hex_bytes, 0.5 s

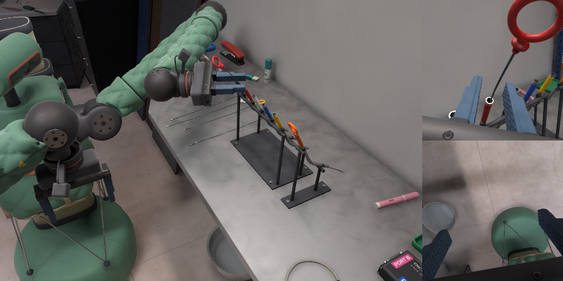R -284 575 501, 0 100 0, -89 0 -45, 110. L 62 463 798, 99 -7 -12, -9 30 -95, 28. Camera 710, -2 63 78, 100 3 0

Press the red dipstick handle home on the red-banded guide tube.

8017FF8018008008000008BF81978D8278C081EA2E
